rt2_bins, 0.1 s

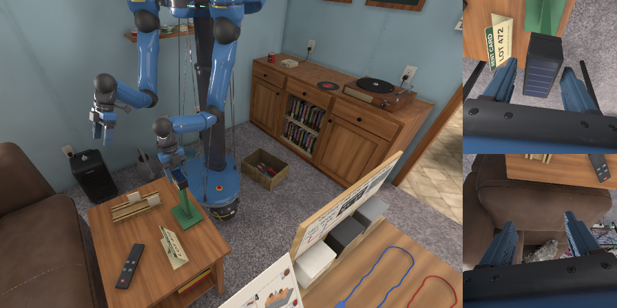R 589 -99 422, 42 -8 -91, 18 98 0, 68. L 523 204 282, 12 23 -97, -89 46 -1, 62. Base. Camera 1008 685 959, -69 -33 -65, -44 90 0

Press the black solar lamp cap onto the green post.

0 128 128 128 128 128 128 71 128 128 128 128 128 128 86 128 128 128
